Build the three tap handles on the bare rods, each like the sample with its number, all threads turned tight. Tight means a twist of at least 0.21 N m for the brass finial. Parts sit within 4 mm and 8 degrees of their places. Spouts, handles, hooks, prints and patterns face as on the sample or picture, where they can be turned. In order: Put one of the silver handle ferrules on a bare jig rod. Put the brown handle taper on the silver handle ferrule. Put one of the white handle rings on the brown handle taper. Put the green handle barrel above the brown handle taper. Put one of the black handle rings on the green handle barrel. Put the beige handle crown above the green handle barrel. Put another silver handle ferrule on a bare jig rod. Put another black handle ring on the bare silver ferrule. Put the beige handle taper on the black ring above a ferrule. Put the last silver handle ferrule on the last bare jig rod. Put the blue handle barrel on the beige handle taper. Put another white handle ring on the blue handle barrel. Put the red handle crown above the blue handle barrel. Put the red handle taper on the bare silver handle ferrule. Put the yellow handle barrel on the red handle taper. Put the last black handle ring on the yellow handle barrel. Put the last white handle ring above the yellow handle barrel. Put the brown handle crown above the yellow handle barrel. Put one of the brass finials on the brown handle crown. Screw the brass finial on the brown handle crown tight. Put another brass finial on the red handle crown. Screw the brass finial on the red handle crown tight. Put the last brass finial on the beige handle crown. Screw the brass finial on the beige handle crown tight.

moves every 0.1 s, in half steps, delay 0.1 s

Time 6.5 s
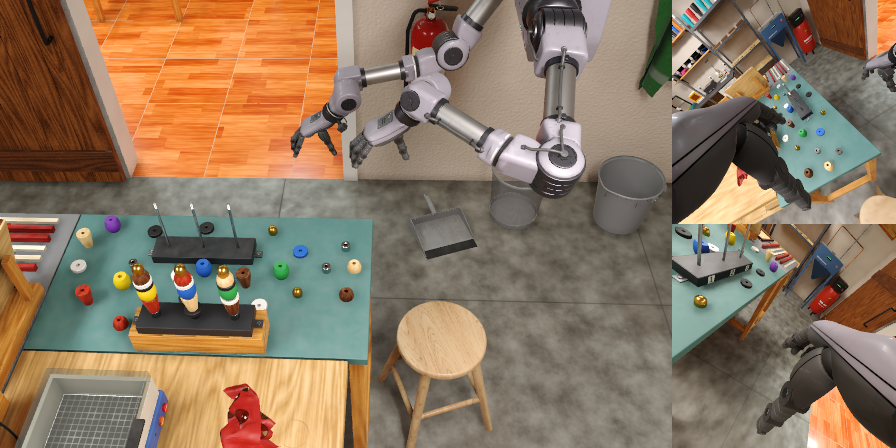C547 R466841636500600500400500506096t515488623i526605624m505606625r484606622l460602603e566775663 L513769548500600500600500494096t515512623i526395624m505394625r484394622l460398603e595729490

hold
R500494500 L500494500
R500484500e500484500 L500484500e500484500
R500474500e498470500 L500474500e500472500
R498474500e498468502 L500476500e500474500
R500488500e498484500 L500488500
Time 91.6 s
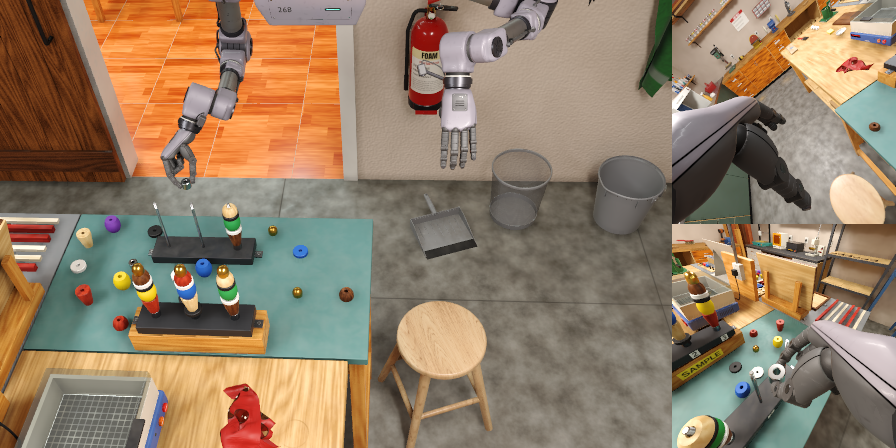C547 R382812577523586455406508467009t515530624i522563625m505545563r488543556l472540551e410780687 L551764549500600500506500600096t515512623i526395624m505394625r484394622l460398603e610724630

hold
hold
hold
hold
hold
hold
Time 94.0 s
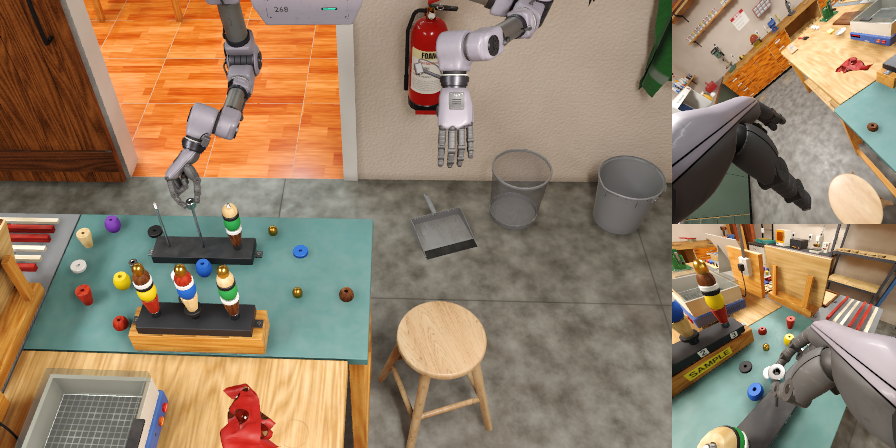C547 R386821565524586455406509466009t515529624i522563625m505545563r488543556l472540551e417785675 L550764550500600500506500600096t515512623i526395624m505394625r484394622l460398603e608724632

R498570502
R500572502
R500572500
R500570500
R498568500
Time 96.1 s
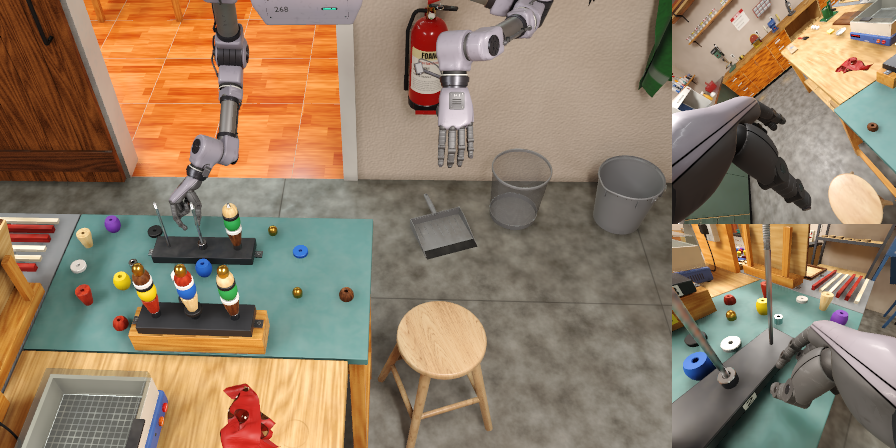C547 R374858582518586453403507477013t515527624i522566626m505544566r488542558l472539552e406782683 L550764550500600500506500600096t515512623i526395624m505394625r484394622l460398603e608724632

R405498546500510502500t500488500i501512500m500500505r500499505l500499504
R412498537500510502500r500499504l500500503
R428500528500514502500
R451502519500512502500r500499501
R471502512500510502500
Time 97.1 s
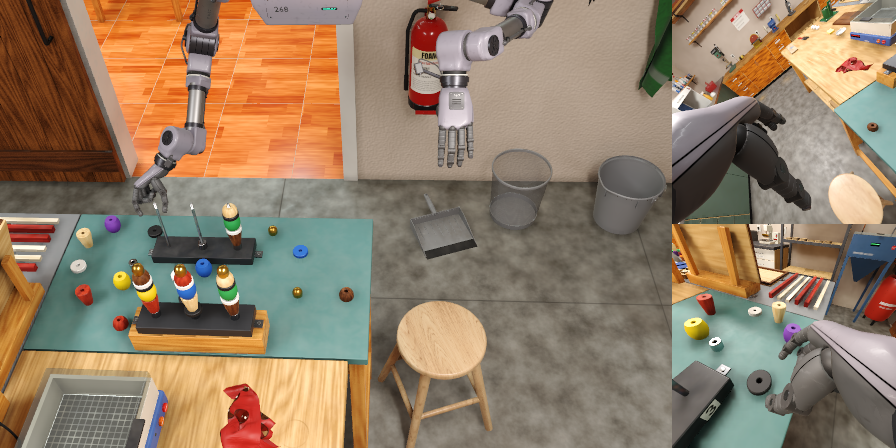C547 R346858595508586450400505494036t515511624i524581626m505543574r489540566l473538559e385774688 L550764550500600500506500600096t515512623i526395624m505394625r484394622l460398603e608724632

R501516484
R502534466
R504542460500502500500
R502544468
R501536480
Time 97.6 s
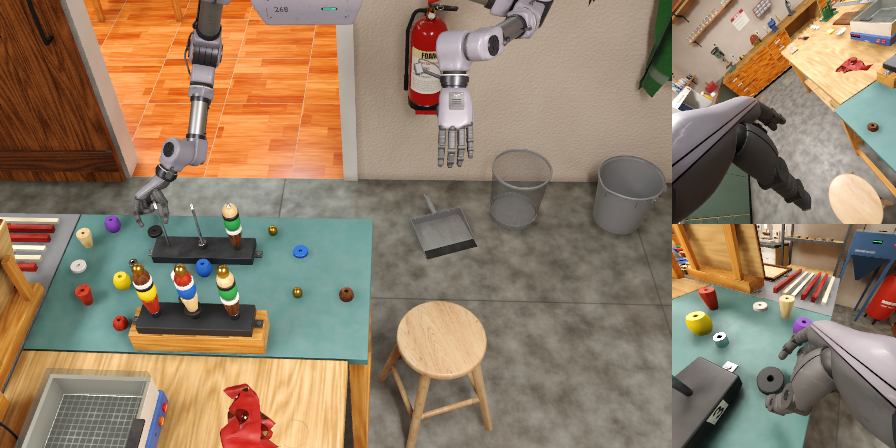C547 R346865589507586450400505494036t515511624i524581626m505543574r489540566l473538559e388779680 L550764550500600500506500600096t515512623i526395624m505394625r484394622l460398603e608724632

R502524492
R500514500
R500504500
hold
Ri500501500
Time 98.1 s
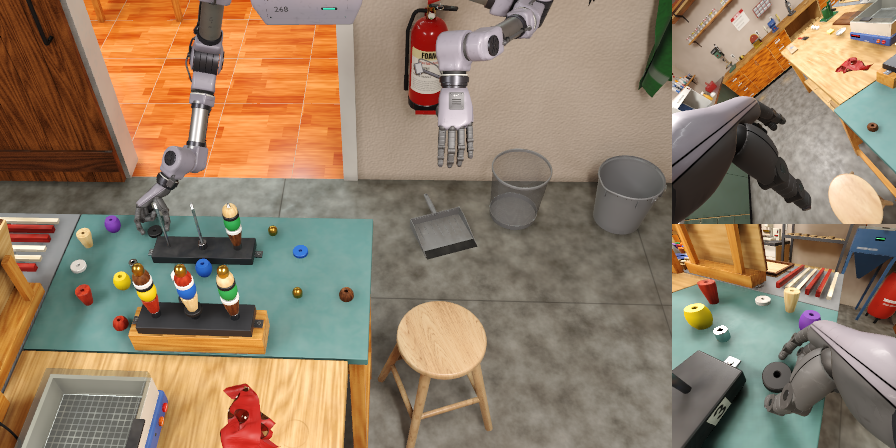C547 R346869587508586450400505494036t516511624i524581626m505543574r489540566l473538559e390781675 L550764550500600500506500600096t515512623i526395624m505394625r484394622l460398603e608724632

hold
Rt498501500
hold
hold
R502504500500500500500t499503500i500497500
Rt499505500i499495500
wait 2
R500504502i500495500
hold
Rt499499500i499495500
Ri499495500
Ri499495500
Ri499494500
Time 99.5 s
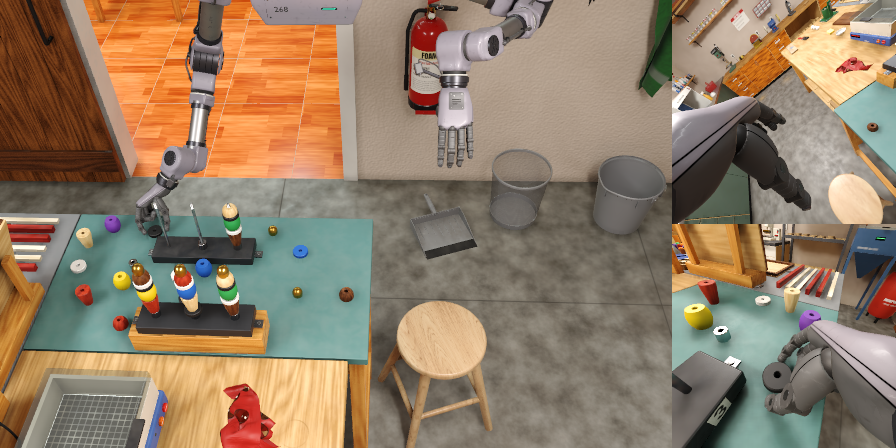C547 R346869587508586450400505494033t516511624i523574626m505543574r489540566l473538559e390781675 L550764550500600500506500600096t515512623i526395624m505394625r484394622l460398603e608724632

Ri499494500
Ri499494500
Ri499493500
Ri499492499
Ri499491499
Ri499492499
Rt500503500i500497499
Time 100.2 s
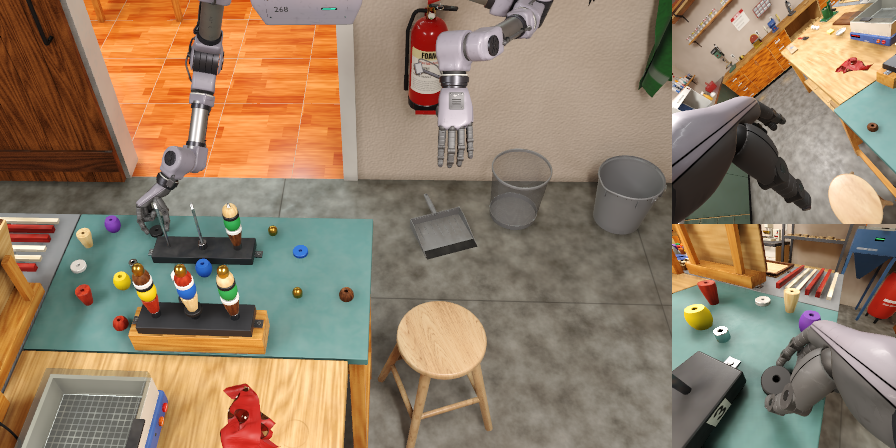C547 R346869587507586450400505494029t515511624i522566626m505543574r489540566l473538559e390781675 L550764550500600500506500600096t515512623i526395624m505394625r484394622l460398603e608724632

Rt500509500i499493498m500500499r500500499l500500499
Rt500515499i499488496m500500497r500500497l500500497
Rt500517498i499486495
R502492500m500500497r500500497
R500470500t500517498i499486496m500500497r500500497l500500498
R508442498500498502500t502514499i499487497m500500497l500500498
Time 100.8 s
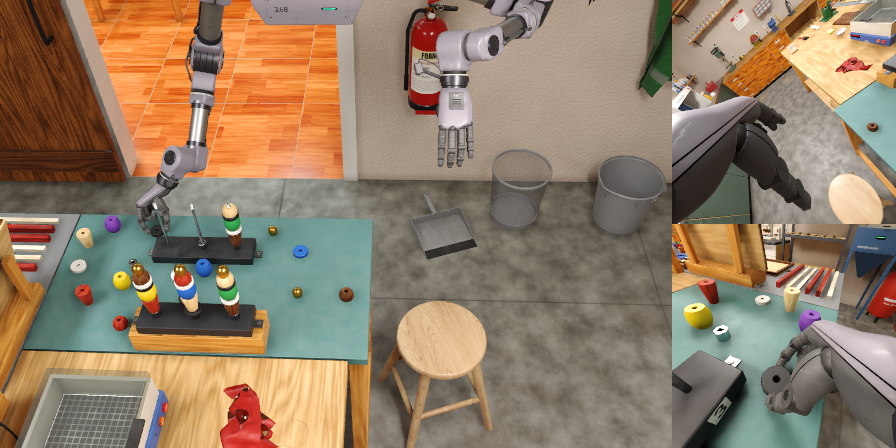C547 R346869587508586450400506494026t514513624i522565625m505543571r489540563l473538557e390781675 L550764550500600500506500600096t515512623i526395624m505394625r484394622l460398603e608724632

R524424495500494500500t503509499i499491498m500500497r500500497l500500498
R543418489500492500500t503508500i499492498m500500497r500500497l500500498
R553416485500488500500t503510499i499490497m500500497l500501498
R557418483500486500500t502512499i499489497m500500497r500501497l500501498
R557422481500486500500t502514498i499487496l500501498
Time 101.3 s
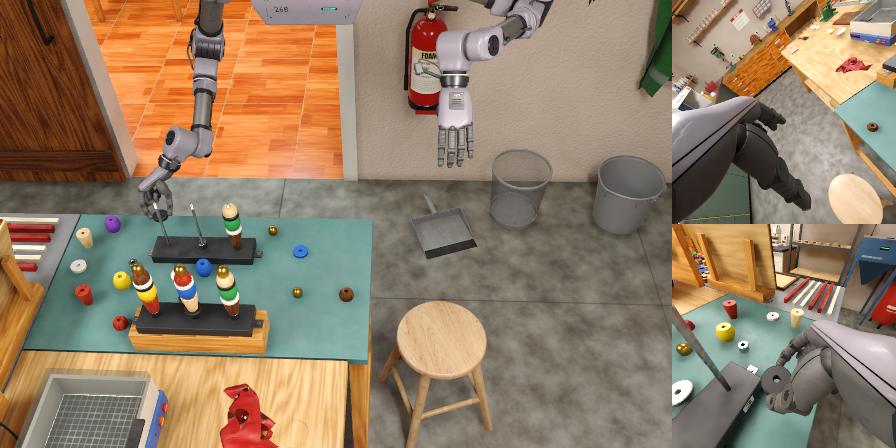C547 R355849585511586451401506488027t515512625i522565626m505543566r489540559l473538554e390777686 L550764550500600500506500600096t515512623i526395624m505394625r484394622l460398603e608724632

R561426478500486498500t502515498i499486495m500501498
R563426476500486498500t502516498i499485495r500501499l500501499
R563426474500486498500l500501499
R560430472500488500500m500501499r500501499
R556438473500490500500t502514499i499487496r500501499
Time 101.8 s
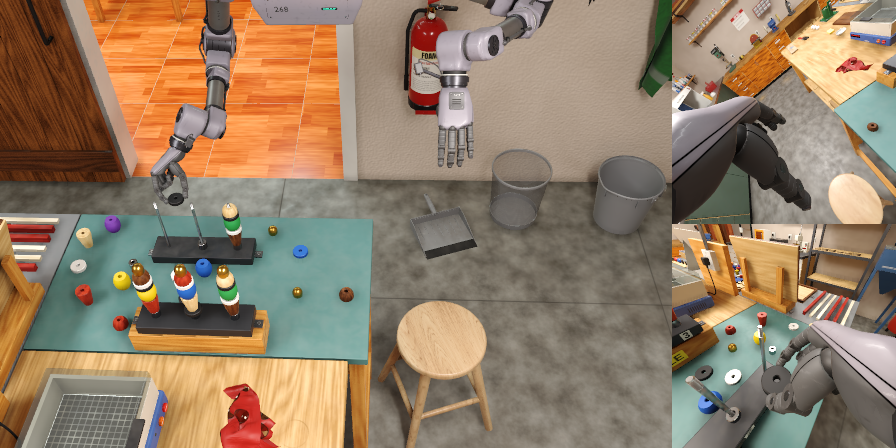C547 R371828579517586453403506476027t515513624i522565626m505544563r488542556l472540551e400778689 L550764550500600500506500600096t515512623i526395624m505394625r484394622l460398603e608724632

R551448477500490500500t502509500i499492498
R537462484500492498500t502508499i499493498
R523474489m500500501r500500501l500500501
R512486493500498500500m500499502
Rr500499502
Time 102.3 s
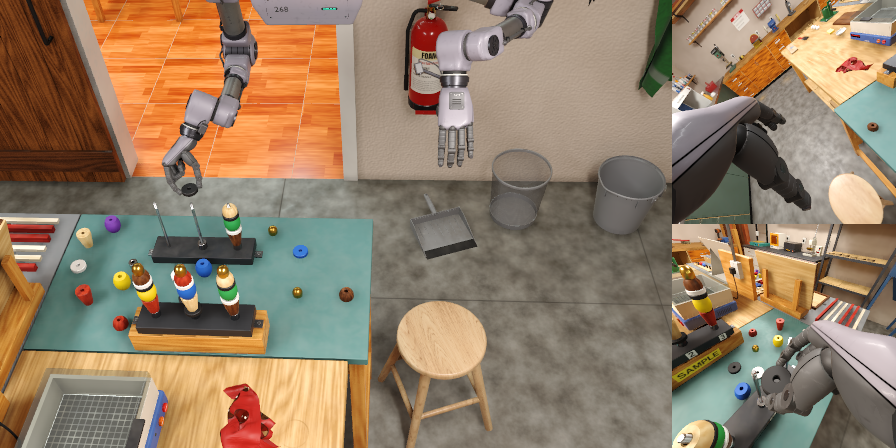C547 R383815574521586454405507469028t515512624i522565626m505545563r488543556l472540551e414782683 L550764550500600500506500600096t515512623i526395624m505394625r484394622l460398603e608724632

hold
hold
hold
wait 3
R501502484
R502502470498500500500
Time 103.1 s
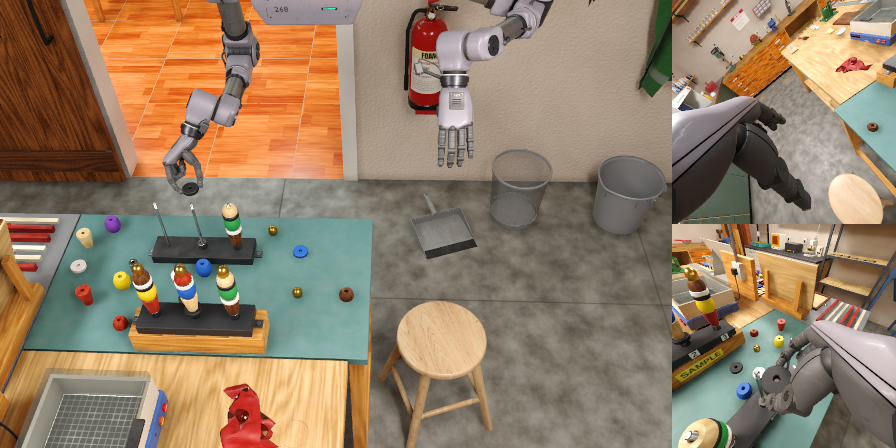C547 R384815574521587455405507468028t515512624i522565626m505544564r488542558l472540552e415782683 L550764550500600500506500600096t515512623i526395624m505394625r484394622l460398603e608724632

R504500462
R504502466
R504504470
R503504480
R502506492
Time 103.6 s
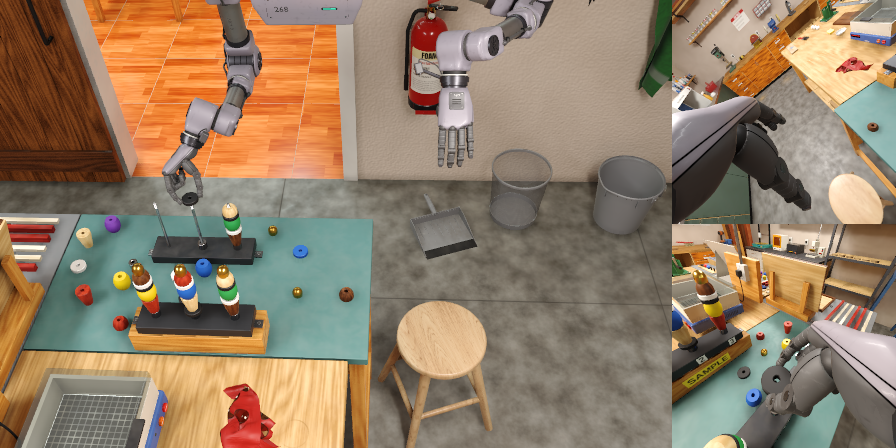C547 R385816565521586454405506468028t515512624i522565626m505544564r488542558l472540552e417785674 L550764550500600500506500600096t515512623i526395624m505394625r484394622l460398603e608724632

R500506498
R500510500
R500510500
R500510500
R500508500
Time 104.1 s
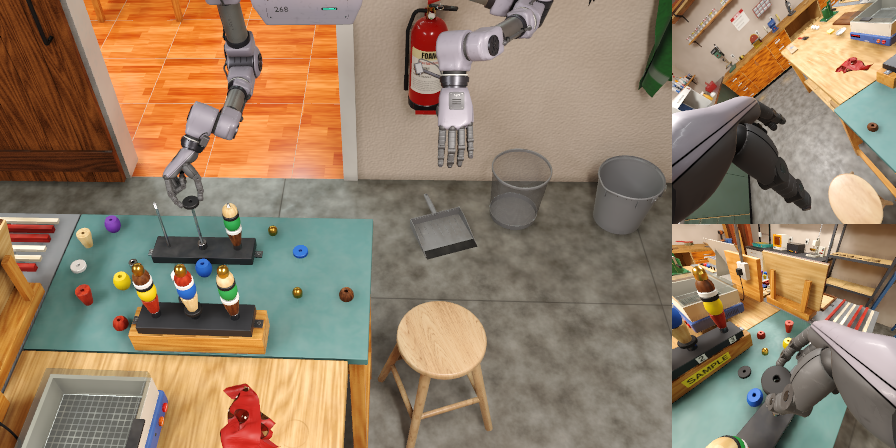C547 R385818564521586454405506468028t515512624i522565626m505544564r488542558l472540552e417785673 L550764550500600500506500600096t515512623i526395624m505394625r484394622l460398603e608724632

hold
hold
hold
hold
hold
R500522500
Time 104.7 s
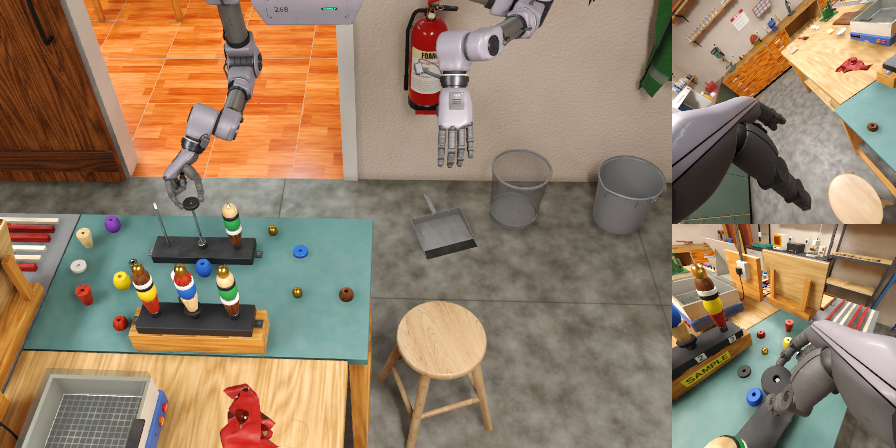C547 R385819564521586454405506468028t515512624i522565626m505544564r488542558l472540552e417785673 L550764550500600500506500600096t515512623i526395624m505394625r484394622l460398603e608724632

R500544500
R500560500
R498570500
R500572500
R500574500
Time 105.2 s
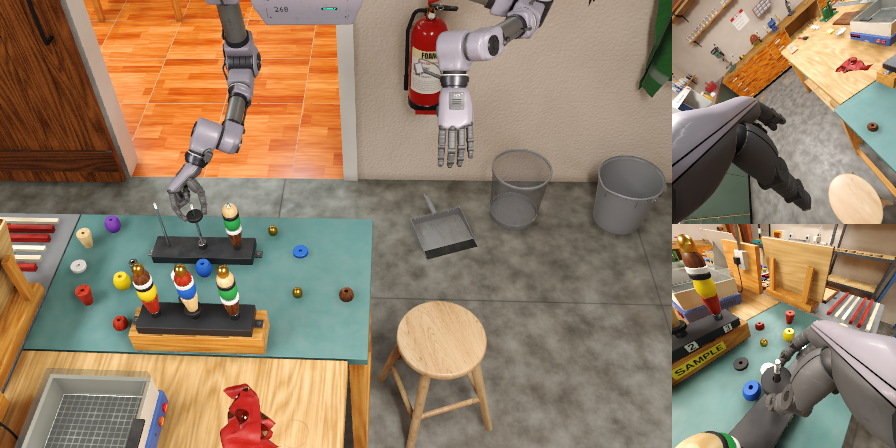C547 R385833564521586454405506468028t515512624i522565626m505544564r488542558l472540552e416785674 L550764550500600500506500600096t515512623i526395624m505394625r484394622l460398603e608724632

R500572500
R500572500
R500566500t502509500i499492498
R500556500m500500501
R500538500
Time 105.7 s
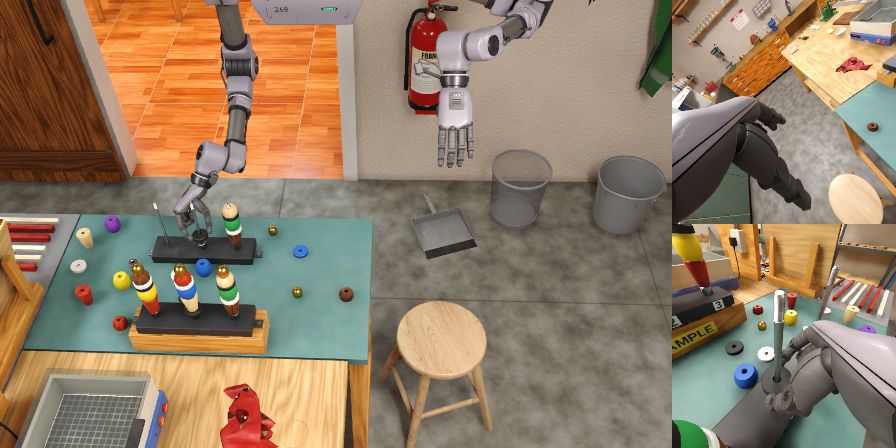C547 R385852564521586454405506468028t515512624i522565626m505544564r488542558l472540552e415786670 L550764550500600500506500600096t515512623i526395624m505394625r484394622l460398603e608724632

R500524500t501508500
R500512498
hold
R500502500t501510499
Rt501512499i499491498m500500499
R500500504t501509499i499493498r500500499
R493496520t501503500i500498499r500500499
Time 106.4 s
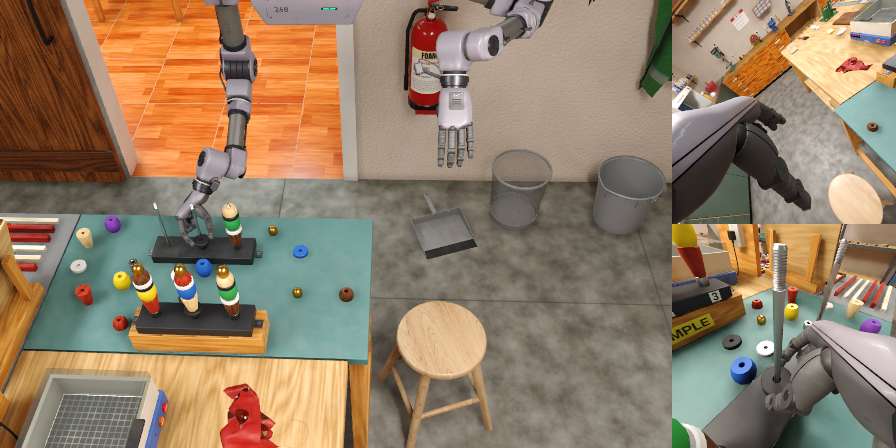C547 R385856564521586454405506468028t515512624i522565626m505544565r488542558l472540552e414786669 L550764550500600500506500600096t515512623i526395624m505394625r484394622l460398603e608724632

R484490539500502500500t500499500i500500499m500500501r500500501
R467486552500504500500i500500499m500500501r500500501
R451486551500508500500t499497500i500504500m500500502r500500502l500499501
R429488544500514500500t500495500i501510501m500499505r500499504l500499504
R412490541500518500500t500493500i502515501m500500506r500499505l500499505
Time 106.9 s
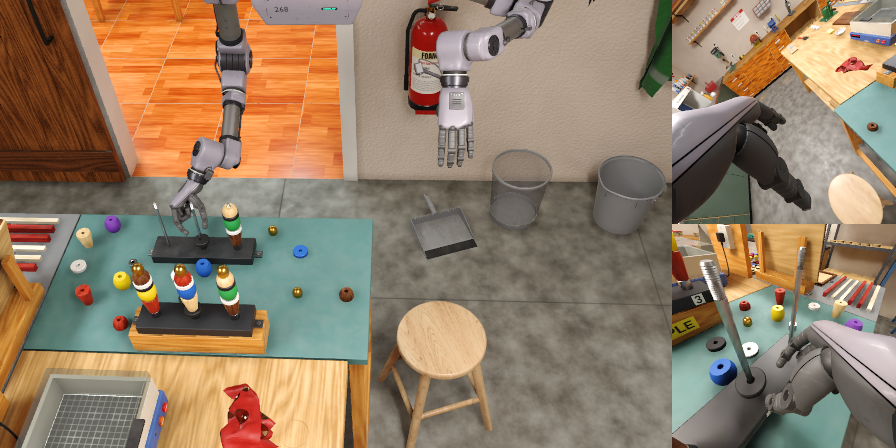C547 R378854573520586453404506471029t515511624i522566625m505544566r488542558l472540552e409784678 L550764550500600500506500600096t515512623i526395624m505394625r484394622l460398603e608724632

R406492534500518500500i501513500m500500506r500499505l500499505
R401494528500520502500t500498500m500500504r500499504l500499504
R401496520500520502500t500501500m500500503r500499503
R399496514500522500500t500503500i500501500
R400496508500522500500r500500501
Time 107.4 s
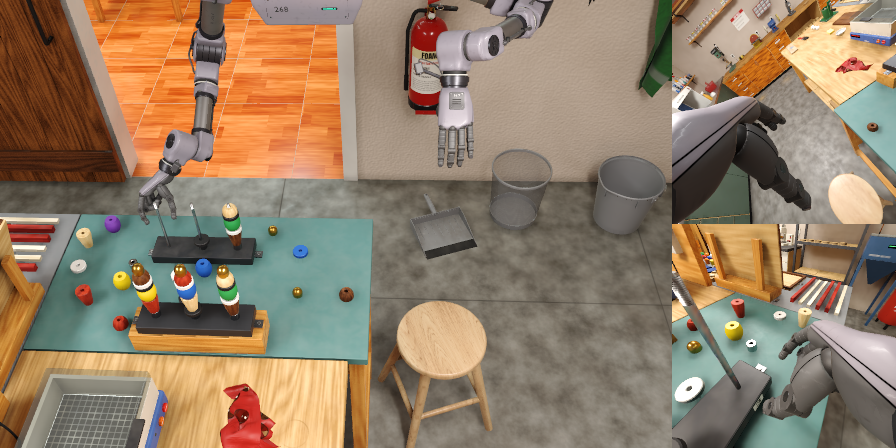C547 R352852582511586450401506488042t515506624i524581625m505543573r489540565l473538559e389778682 L550764550500600500506500600096t515512623i526395624m505394625r484394622l460398603e608724632

R398496506502520502500t500503500
R396496506502520502500t500503500
R398496504500518500500t500503500
R402496504500516500500
R404496502500516502500
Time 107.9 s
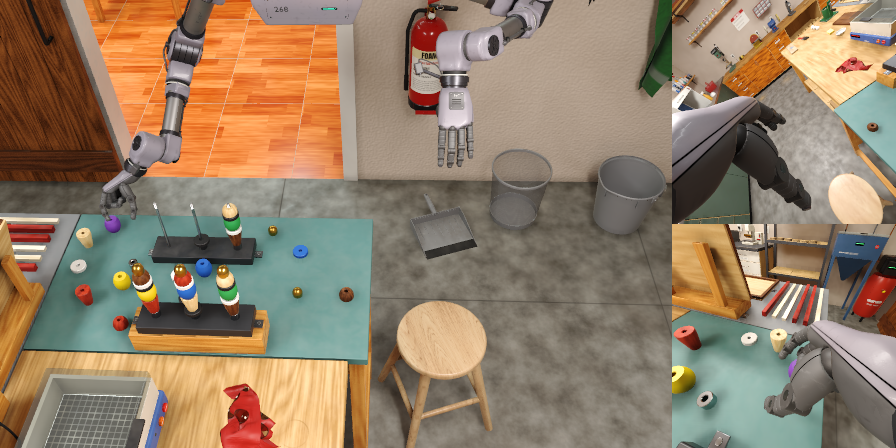C547 R323851584502586449400507507038t515510624i524582625m505544574r489540566l473538559e373774675 L550764550500600500506500600096t515512623i526395624m505394625r484394622l460398603e608724632

R414496503500516502500
R430496502500512500500
R452498503502508500500
R470498502
R488500501
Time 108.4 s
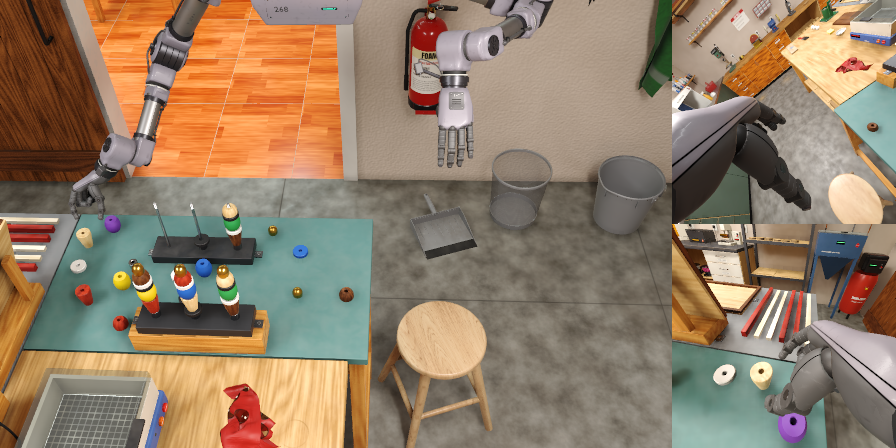C547 R302850584496586449402507518037t515511624i524582625m505544574r489540566l473538559e365771667 L550764550500600500506500600096t515512623i526395624m505394625r484394622l460398603e608724632

hold
hold
R500500500
hold
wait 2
R497516484500502500500t500502500i500496500
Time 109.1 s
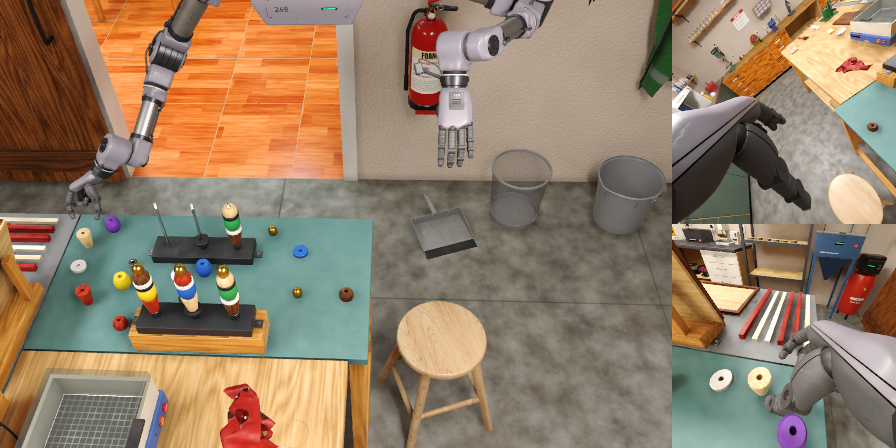C547 R301850584496586450402506519037t515511624i524582625m505544574r489540566l473538559e365771666 L550764550500600500506500600096t515512623i526395624m505394625r484394622l460398603e608724632

R492532468t500503500
R494540460t500503500
R492542470t500503500
R497534482t500503500i500496500
R500524492t499500500i500499500
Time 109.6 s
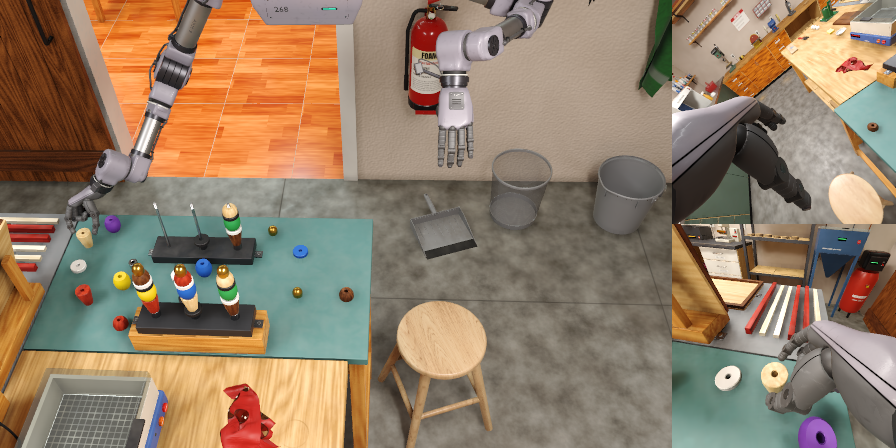C547 R299859577496586449402507520032t516514624i523578625m505544574r489540566l473538559e370775652 L550764550500600500506500600096t515512623i526395624m505394625r484394622l460398603e608724632

R500512498t500501500i500499500
Ri500502500
Rt500501500
R500500500
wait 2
Rt500502500i500499500
Rt500505500i500495500
hold
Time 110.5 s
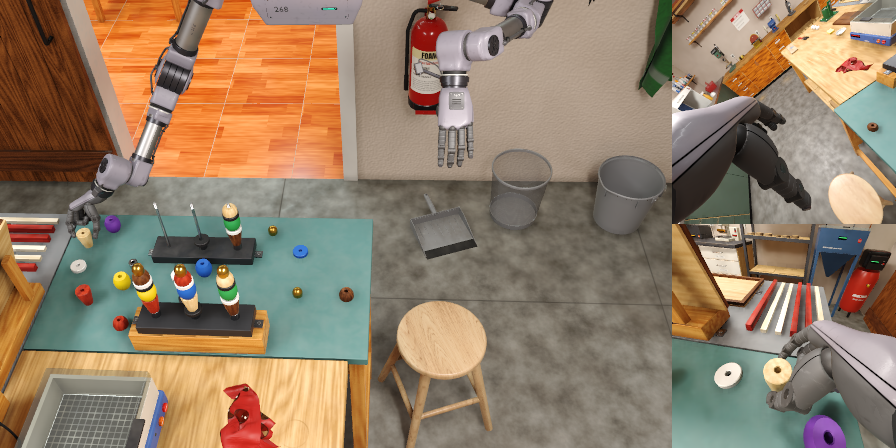C547 R299861576495586450402506520030t515516624i523577625m505544574r489540566l473538559e371776647 L550764550500600500506500600096t515512623i526395624m505394625r484394622l460398603e608724632

Rt500505500i500496500
Rt500504500i500496500
Rt500504500i500496500
Rt500499500i500499500
Rt500505499i500496499
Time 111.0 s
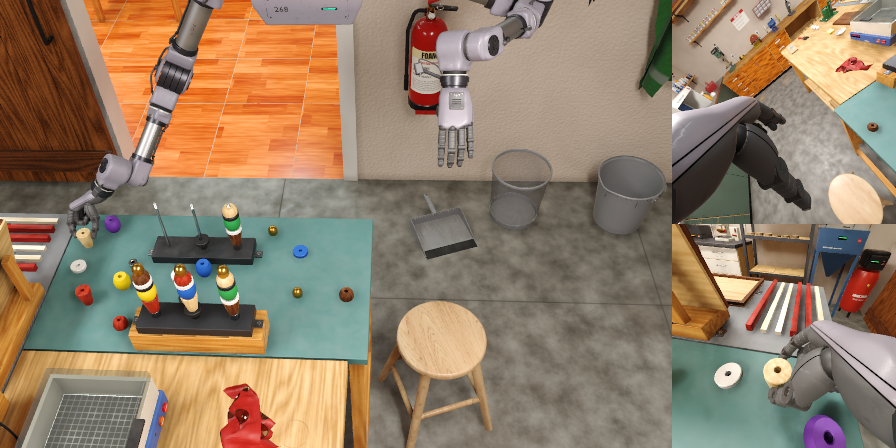C547 R299861576495586450402506520022t515521625i523572626m505544574r489540566l473538559e371776647 L550764550500600500506500600096t515512623i526395624m505394625r484394622l460398603e608724632

Rt500510498i499491498m500500497r500500497l500500498
Rt501515497i499487497
R500496500m500500497r500500497l500500497
R500478500t503515497i499486497m500500497r500500497
R504456500500498502500m500500497l500500498
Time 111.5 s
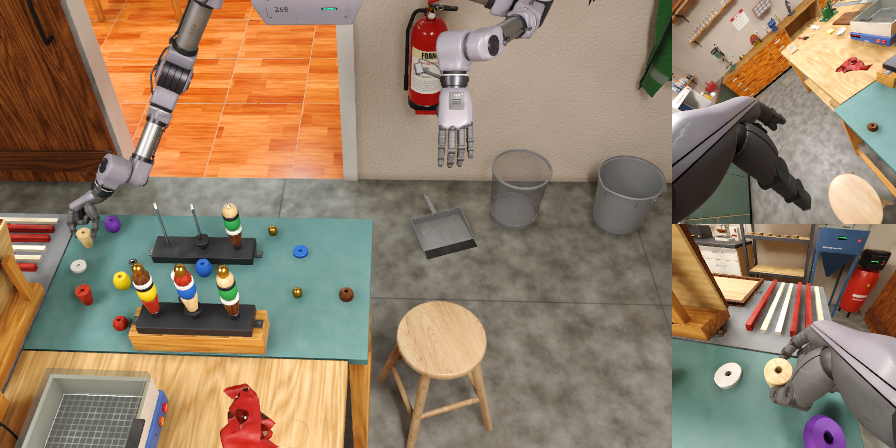C547 R299861576495586450402506520019t514523624i523571625m505544571r489540563l473538557e371776648 L550764550500600500506500600096t515512623i526395624m505394625r484394622l460398603e608724632

R520436503500492500500m500500497r500500497l500500498
R542428503500486500500t503514497m500500497r500501497l500500498
R558426505500482500500
R570426504500478498500i499486496m500500497r500501497l500501498
R576430503500480498500
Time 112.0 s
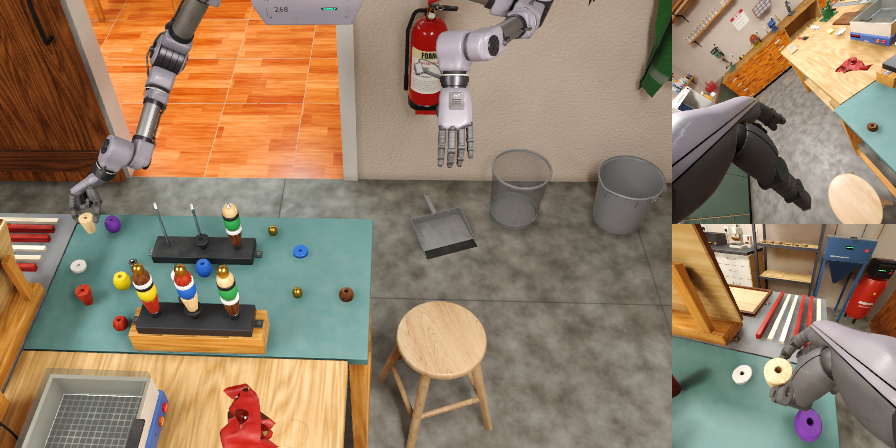C547 R307844577499586449401506511019t514523624i523570626m505544567r488541559l473538554e365771667 L550764550500600500506500600096t515512623i526395624m505394625r484394622l460398603e608724632

R582434501500484498500m500500497r500501498l500501498
R588442499500490498500
R592444497500494498500
R594450494500496498500m500501499r500501499l500501499
R594454492500496498500
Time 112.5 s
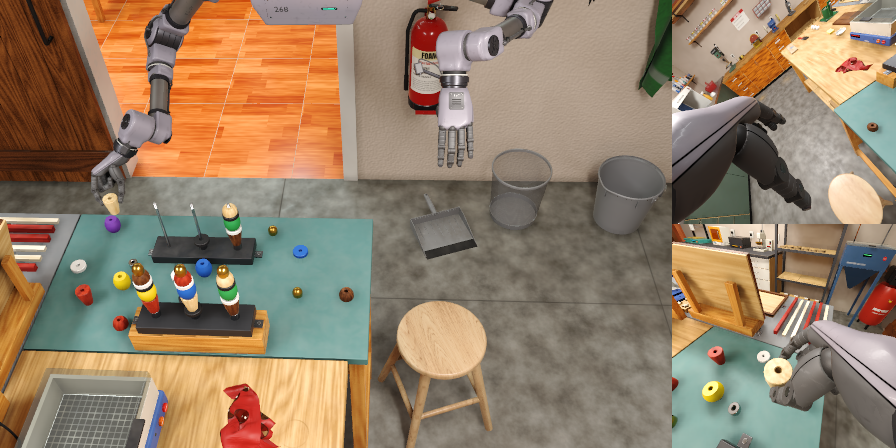C547 R330827577506586450400507499019t514523624i523570625m505544563r488542556l473539552e362764681 L550764550500600500506500600096t515512623i526395624m505394625r484394622l460398603e608724632

R596458490500492498500
R596462490500488500500
R598464490500484500500
R598468490500480498500
R598468490500478498500
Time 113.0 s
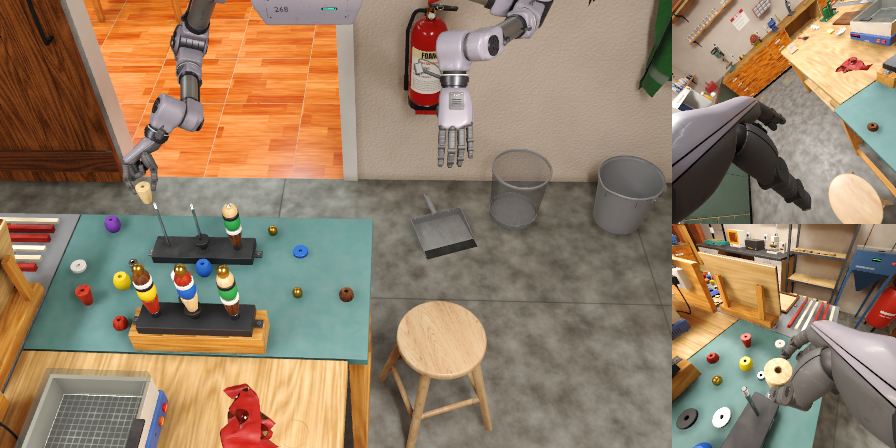C547 R356816576511587451401507491019t514523624i523570625m505545563r488543555l472540551e380774684 L550764550500600500506500600096t515512623i526395624m505394625r484394622l460398603e608724632

R594470490500476498500
R584474491500476498500
R566480492500480498500
R546486493500486500500t504514497
R528492496498492500500
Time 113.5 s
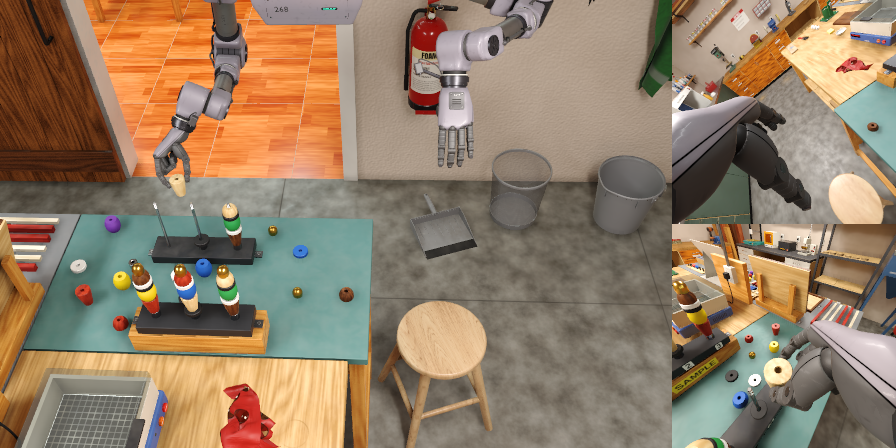C547 R380808573522586455405509471019t514523624i523570625m505545563r488543555l472540551e408782682 L550764550500600500506500600096t515512623i526395624m505394625r484394622l460398603e608724632

R512496499
R504500500500498498500
R500500500
hold
hold
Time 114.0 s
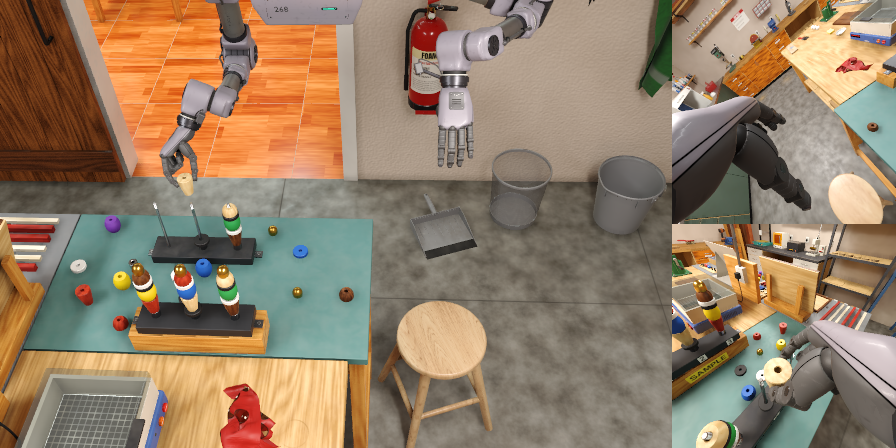C547 R384807573524586455406509467020t515523624i523570625m505545563r488543555l472540551e413783681 L550764550500600500506500600096t515512623i526395624m505394625r484394622l460398603e608724632

hold
hold
R503500488
R507500476
R510502469
R510502471
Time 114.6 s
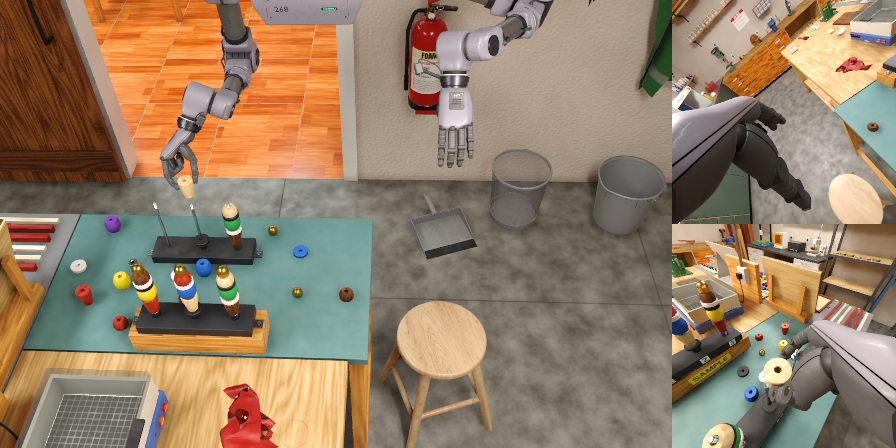C547 R385807570524586455406509467020t515523624i523570625m505545563r488543555l472540551e415784678 L550764550500600500506500600096t515512623i526395624m505394625r484394622l460398603e608724632

R509502475
R505504484500500502500
R502504492
R502506498
R500510500
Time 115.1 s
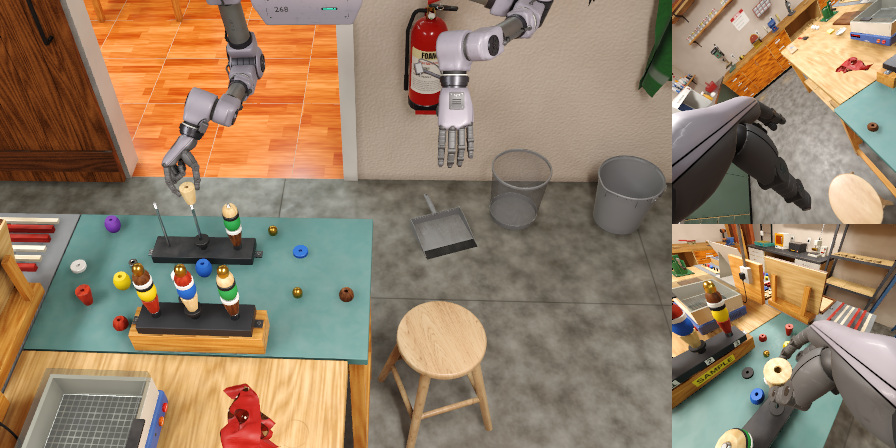C547 R387808565523586455406508467020t515523624i523570625m505545563r488543555l472540551e419785672 L550764550500600500506500600096t515512623i526395624m505394625r484394622l460398603e608724632

R500516500
R498524500
R500538502
R500552502
R500566500
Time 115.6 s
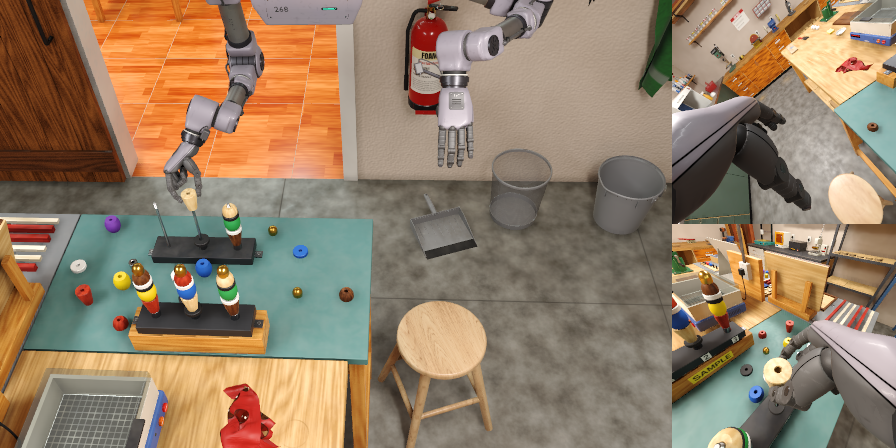C547 R387815565523586455406508467020t515523624i523570625m505545563r488543555l472540551e419785673 L550764550500600500506500600096t515512623i526395624m505394625r484394622l460398603e608724632

R500570500
R500570500
R498570500
R498568500
R500562500
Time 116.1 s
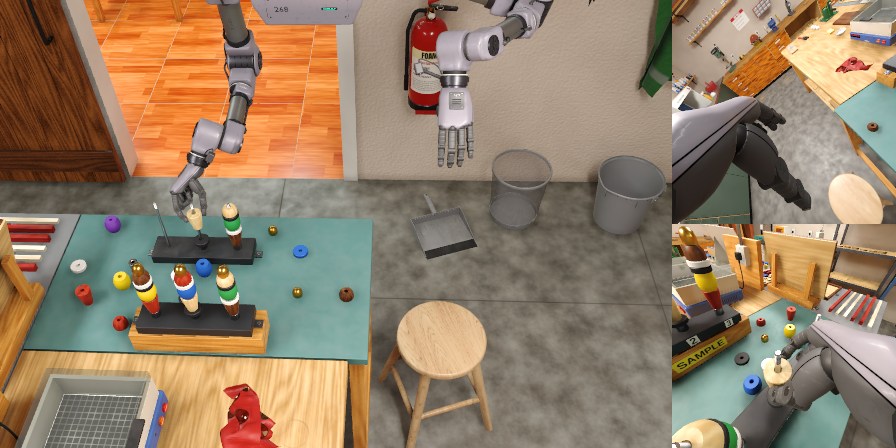C547 R386834565523586455406508467020t515523624i523570625m505545563r488543555l472540551e417785675 L550764550500600500506500600096t515512623i526395624m505394625r484394622l460398603e608724632

R500554502
R500538502
R500522500
R500510500
hold
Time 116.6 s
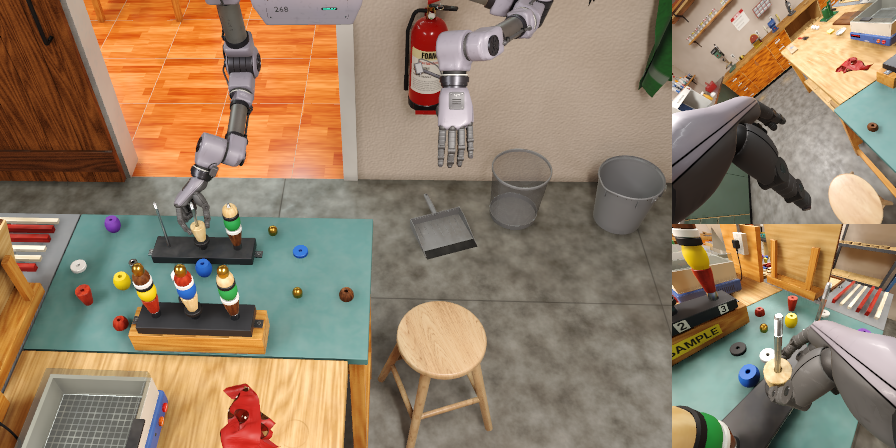C547 R386845565523586455406508467020t516523624i523570625m505545563r488543555l472540551e416785673 L550764550500600500506500600096t515512623i526395624m505394625r484394622l460398603e608724632

hold
R493492524t501507499i500493499
R483486547t501500500i500499500
R466490560502490500500t499499500i500501500
R451492551500478500500t499494500i501506500m500500502r500499502l500499501
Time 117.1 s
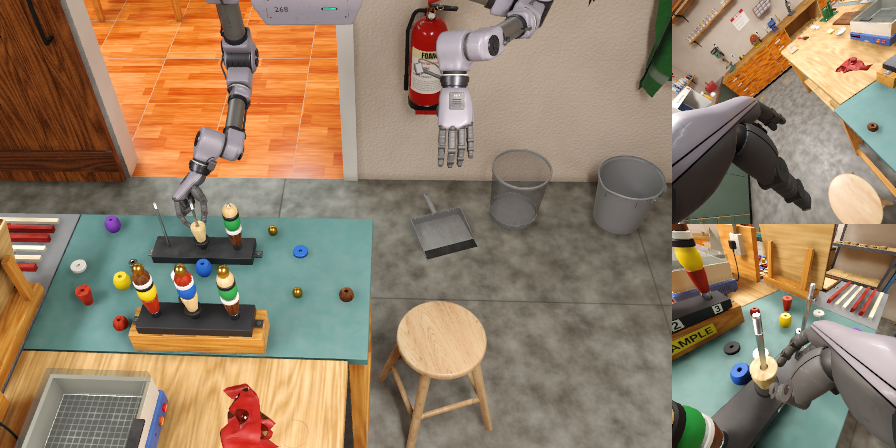C547 R384844572524586456406508466015t517526624i522567625m505545563r488543555l472540551e414784678 L550764550500600500506500600096t515512623i526395624m505394625r484394622l460398603e608724632

R432498536500470500500t499492500i501508500m500499506r500499505l500499504
R417508521500468500500t499492500i500507500m500498507r500498508
R404518500500474500500m500499507r500498507l500499505
R399524484500480500500m500500506r500499505l500499504
R396526472500484500500t500499500r500499503l500499504
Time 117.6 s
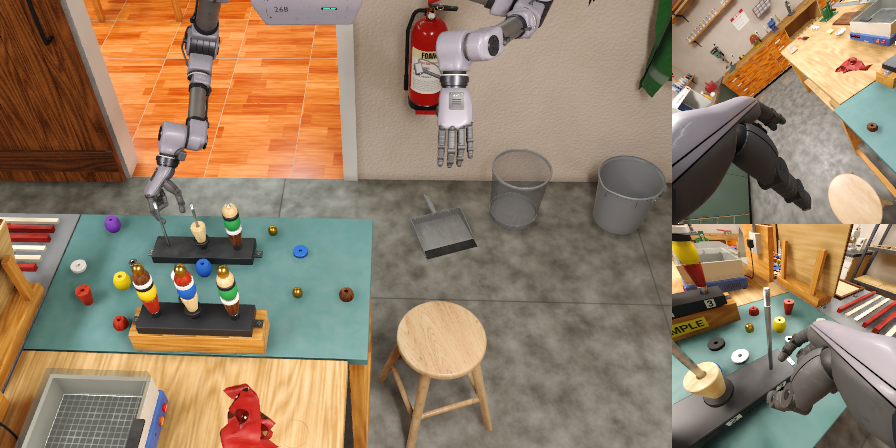C547 R363846577534586463418508444029t515516624i523577625m505543571r489540563l473538556e386776686 L550764550500600500506500600096t515512623i526395624m505394625r484394622l460398603e608724632

R400528466500488502500r500500502
R403530458500486502500m500500501
R409530449500482500500
R423526449500480500500
R441522455500482502500
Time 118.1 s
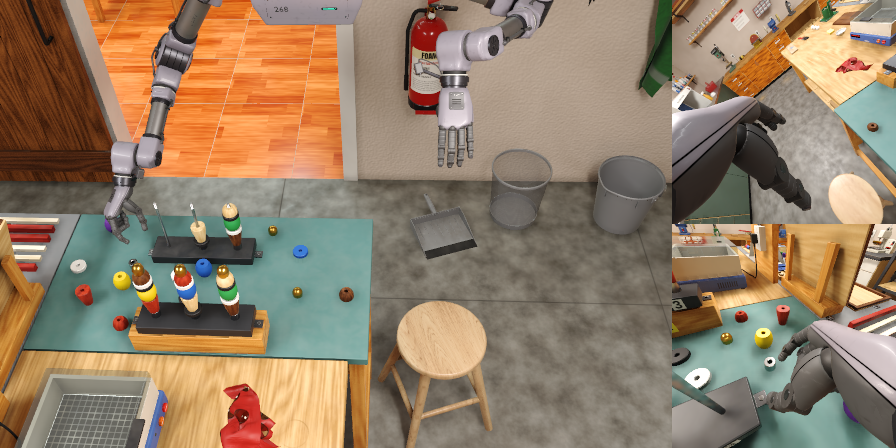C547 R337854566540586468428508431030t515515624i523577625m505543574r489540566l473538559e368773667 L550764550500600500506500600096t515512623i526395624m505394625r484394622l460398603e608724632

R462516468502486502500
R479510479502490502500
R489504489
R498502496
R502502502500500500500
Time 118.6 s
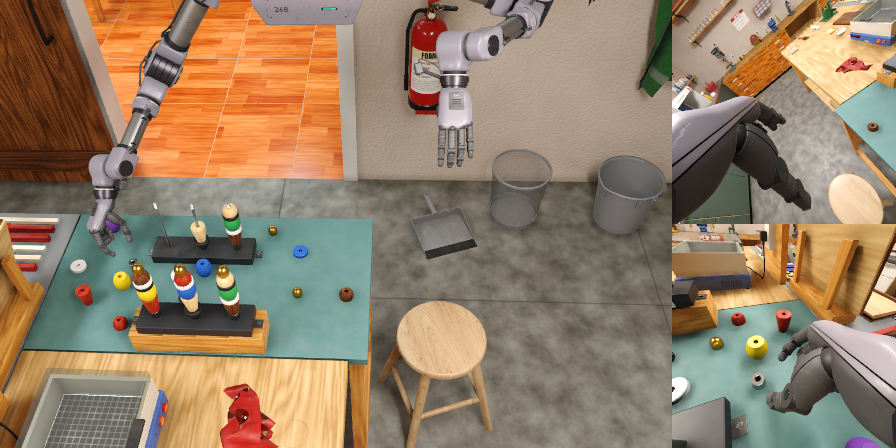C547 R329857560542587472435507425030t515515624i523577625m505543574r489540566l473538559e364772650 L550764550500600500506500600096t515512623i526395624m505394625r484394622l460398603e608724632

hold
hold
hold
R513516487t500504500i500497500
R527532476t500505500i500496500
R532540470500500498500i500496500
